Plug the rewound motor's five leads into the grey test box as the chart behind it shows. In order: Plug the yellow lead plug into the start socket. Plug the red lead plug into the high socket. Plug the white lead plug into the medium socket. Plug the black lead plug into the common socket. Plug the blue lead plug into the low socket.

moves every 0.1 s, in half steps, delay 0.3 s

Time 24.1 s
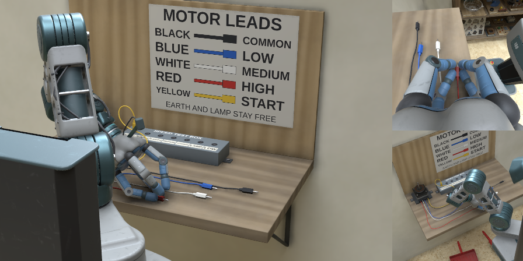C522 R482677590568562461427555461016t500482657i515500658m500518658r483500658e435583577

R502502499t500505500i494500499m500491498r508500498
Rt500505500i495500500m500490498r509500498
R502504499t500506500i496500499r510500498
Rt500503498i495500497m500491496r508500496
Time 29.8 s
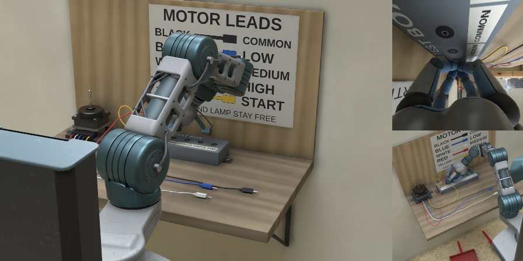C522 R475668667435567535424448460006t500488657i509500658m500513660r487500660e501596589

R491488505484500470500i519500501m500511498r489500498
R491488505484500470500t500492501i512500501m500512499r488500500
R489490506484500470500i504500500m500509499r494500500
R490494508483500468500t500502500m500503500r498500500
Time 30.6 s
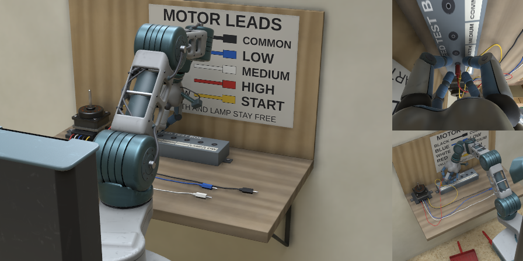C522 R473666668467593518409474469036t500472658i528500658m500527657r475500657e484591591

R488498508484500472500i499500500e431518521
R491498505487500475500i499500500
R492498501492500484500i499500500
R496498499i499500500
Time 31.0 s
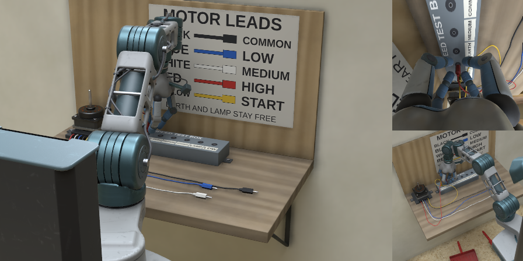C522 R471666669488599506405490471032t500474657i527500658m500525658r475500657e473594595

Rt500501500i499500500
hold
hold
hold
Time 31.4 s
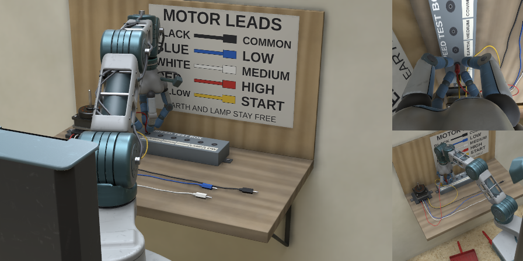C522 R470665669500600499404499471031t500475657i526500658m500525658r475500657e464596598

hold
Rt500505500i495500500m500494500r504500500
hold
Ri494500500m500494500r505500500
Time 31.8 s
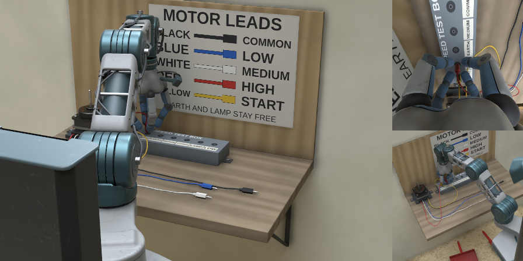C522 R470665669500600500404500471030t500475657i525500658m500525658r475500657e464596598

Rt500505500i494500500m500494500r505500500
Rt500505500i494500500m500494500r505500500
Rt500505500i494500500m500494500r505500500
Rt500505500i494500499m500494499r505500500
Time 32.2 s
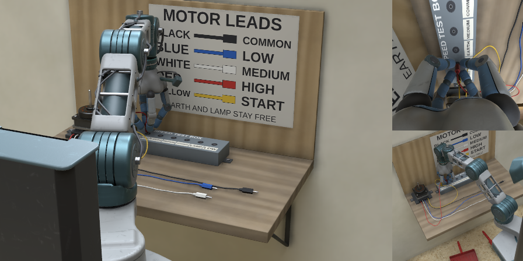C522 R470665669500600500404500471020t500480657i520500658m500519658r480500657e464596598

Rt500505500i494500499m500499499r505500500
Rt500501500i495500500r499500500
Rt500502499i499500499m500496498r503500499
Rt500513493i482500489m500478489r520500489
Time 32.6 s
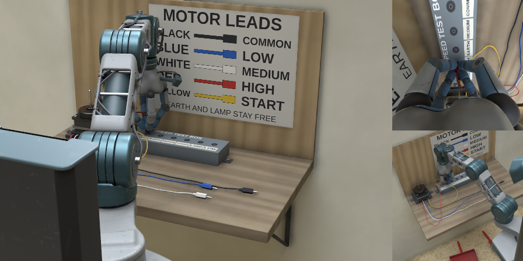C522 R470665669500600500404500471010t500486658i513500657m500514658r484500658e464596598

Rt500523485i468500476m500464476r535500476
hold
Ri470500478r533500477
Rt500521487
hold
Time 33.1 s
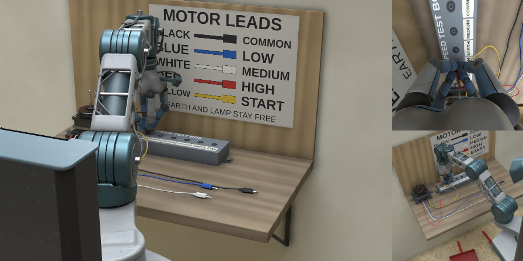C522 R470665669500600500404500471005t500488657i510500656m500513658r486500657e464596598

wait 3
R500500500
R500502500
R500506500
R500510500
R502514499t500523484i467500474m500463472r536500473
R502518499t500526482i464500470m500460468r540500469
R500520500t500528480i461500466m500457464r543500465
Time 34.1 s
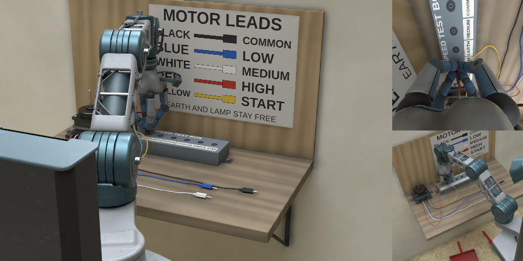C522 R470666669500600500404500471005t500488657i510500656m500513658r486500657e464596598

R501520502
hold
hold
R501506502t500525483i465500471m500461468r539500469
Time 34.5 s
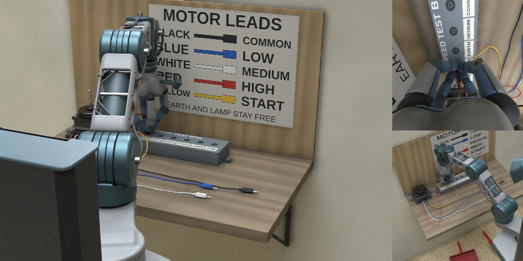C522 R470667669500600500404500471005t500489656i509500656m500512657r486500657e464596598

R500500500t500510492i483500487m500479485r521500485
R500498500t500493499i507500498m500504497r498500497
R502494499t500486501i516500501m500513500r489500500
R504482499t500485502i517500502m500515501r488500501
R504468492t500490502m500513502r489500502
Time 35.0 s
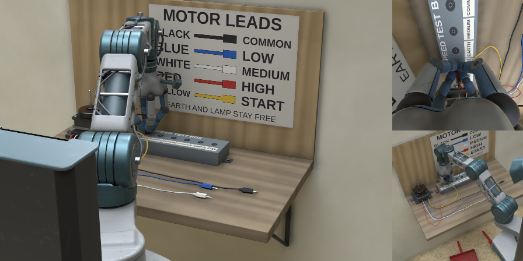C522 R470667669500600500404500471005t500488656i510500656m500512657r486500657e464596598

R506452481501500496500t500497501i505500502m500505501r495500501
R511440471503500491500t500501500r499500500
R516446459507498483500i499500500m500498500r501500500
R520460447508498474500
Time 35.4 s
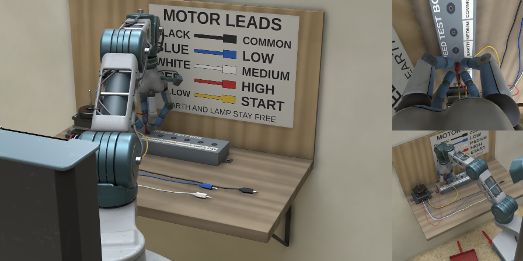C522 R470664669500600500404500471033t500474657i525500657m500526657r475500657e464595597

R526474432508500468500
R529482423508502466500
R535490415506502466500
R537496414504502469500
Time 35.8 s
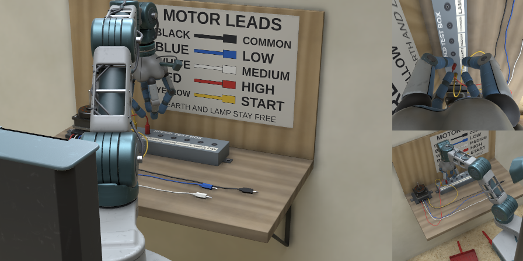C522 R474653661511599505405512471032t500474657i526500658m500526657r474500657e459587588

R537502414501504470500
R539506413497506473500
R537514416494504475500
R539518415492504475500e486492458
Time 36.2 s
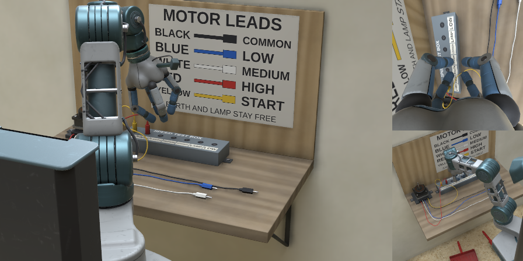C522 R481650644533594511410534473032t500475657i525500657m500525657r474500658e455577571

R537522416489506478500
R537524416485506480500
R539528420481504481500
R538532424477504482500
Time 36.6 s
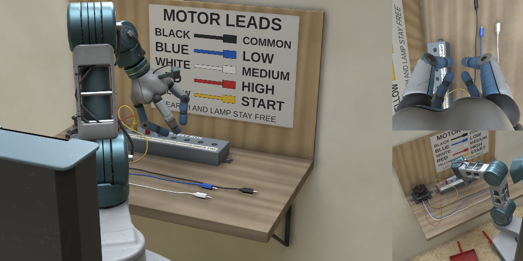C522 R489651629548588508416548475032t500475657i525500657m500525657r474500658e453574559

R533534428473504484500
R531538435472504484500
R527538442470502487500
R523538454470502487500
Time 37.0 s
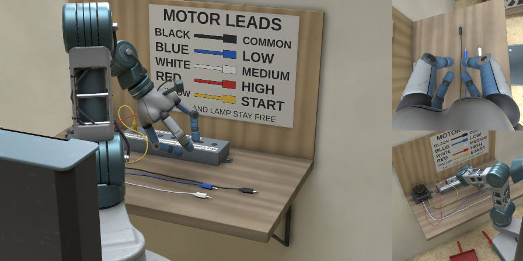C522 R499657609561579495423557470032t500475657i525500657m500525657r474500658e452573556

R518538465471500489500
R513536475474500492500
R508528485484500495500
R504520492
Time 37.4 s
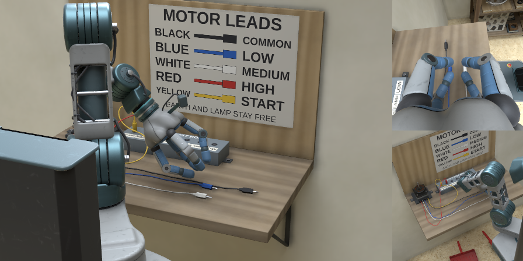C522 R505665596569569478429558460032t500475657i525500657m500525657r474500658e451575564

R501510496497500499500
R499504498
hold
hold
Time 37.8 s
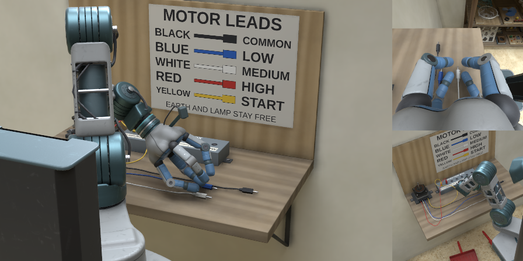C522 R507671593572563470432555452032t500475657i525500657m500525657r474500658e450579574

R500514500t500505500i495500500m500495500r505500500
R500526500500498500500
R500526500m500495500r505500500
R500518500t500505500i495500500m500495500r505500500
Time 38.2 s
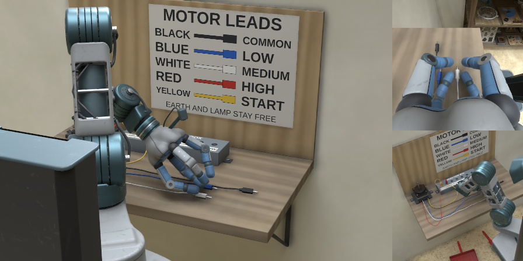C522 R507672592572562470432555452032t500475657i525500657m500525657r474500658e450579575

R500510500t500505500i495500500m500495500r505500500
Rt500505500m500495500r505500500
Rt500505500i495500500m500495500r505500500
R502502499t500505500i495500500m500494500r506500500
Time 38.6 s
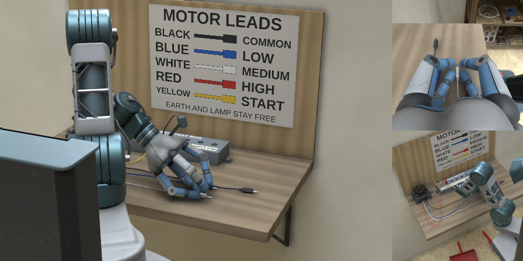C522 R507677592572562470433555451021t500480657i520500657m500520658r480500658e449581578

Rt500505500i495500500m500493499r507500499
Rt500505500i495500500m500492499r508500499
R500502500t500505500i495500500m500491498r509500498
Rt500506500i494500500m500491498r509500498
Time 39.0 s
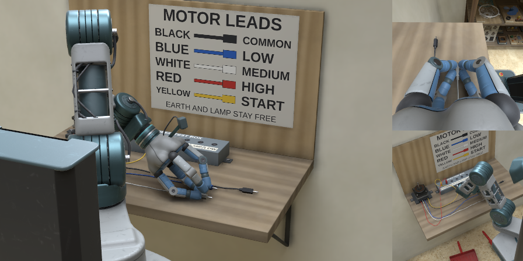C522 R507677592572562470432555451011t500486657i515500657m500517659r483500659e449581578

R500504500i494500499m500490497r510500497
Rt500505498i493500497m500489495r511500495
R502502499t500506496i491500495m500487494r513500494
R502498499t500507496r514500494
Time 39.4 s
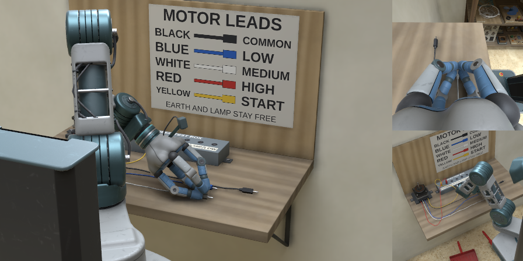C522 R507677592572562470432555451006t500490659i512500659m500515660r484500660e449581578

R502492499t500506497i492500496m500487494
R502486499501500502500
R502478499504500507500t500505497i493500496
R503474501506500513500r513500494
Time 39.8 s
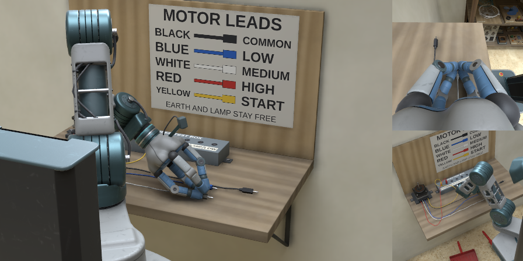C522 R507677592572562470432555451005t500491658i511500659m500515661r485500661e449581578

R502466506509502520500
R501460515513502527500
R501458521515502531500t500504497i494500496
R501460527514502529500
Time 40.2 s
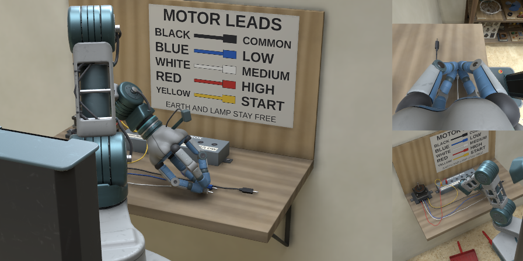C522 R507672593568568472429552453005t500491658i511500658m500515660r485500661e452578572

R497466535514502529500t500504498i494500497
R495468542514502529500t500504498
R496470546515502531500e517498488
R494474551515502531500i495500497
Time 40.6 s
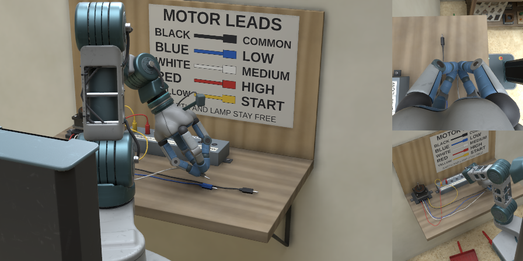C522 R506664598551584479418540459004t500491658i511500658m500514660r486500661e459573558

R492478553514502529500t500503498
R491480556515502531500
R492484559516502530500
R491486562516502530500
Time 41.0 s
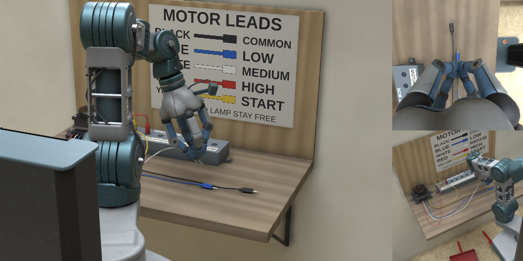C522 R504658608531594488410525463003t500491658i511500658m500513660r486500661e463573555

R489490563515502531500
R490494565515502531500
R490498565517502532500t500503498i496500497
R489500563517502532500
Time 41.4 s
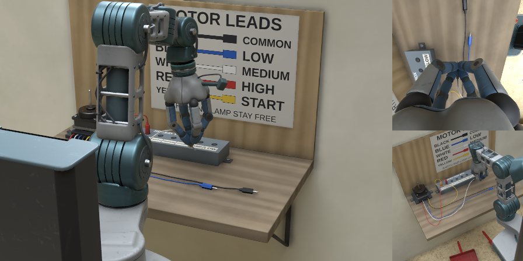C522 R501655621509600498406508466004t500491657i512500658m500513660r486500660e469573557

R491504560517502532500t500502498
R490508558515502533500i496500498
R489510556516504535500
R489512554516504535500
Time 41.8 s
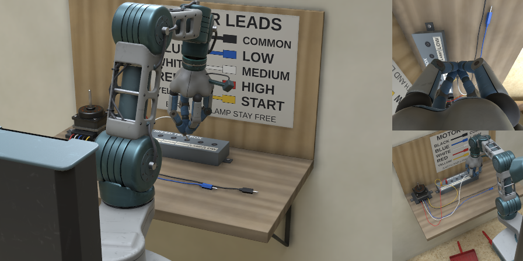C522 R498654635488599508406492467003t500491657i512500657m500513660r486500660e478575564

R489516550516502535500
R490520546516502535500
R490522539516502535500
R491522535515502533500t500502499
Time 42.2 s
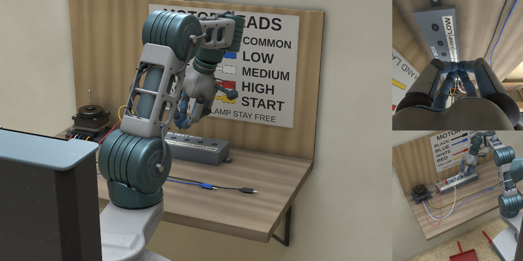C522 R496655647467593518409474467004t500490657i512500657m500513660r486500660e492581573

R492524528515502531500
R494528521514504529500i497500498
R496526514511502522500
R498520507506502513500
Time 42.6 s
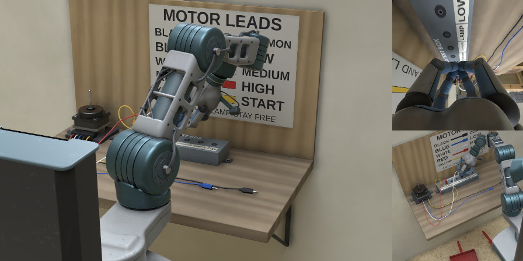C522 R494659656448581528417458464004t500490657i512500657m500513660r486500660e504589580

hold
R498504501
hold
hold
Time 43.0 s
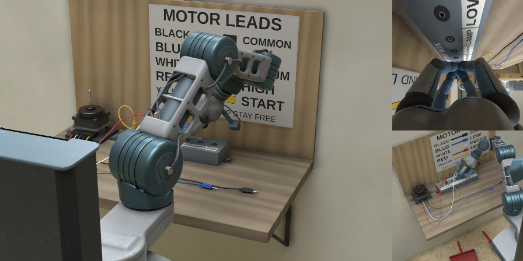C522 R493664658438571533422450462004t500490657i512500657m500513660r486500660e511594583

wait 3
R501502504497500497500
R500504506494500494500
R500508506494500494500
R499510503
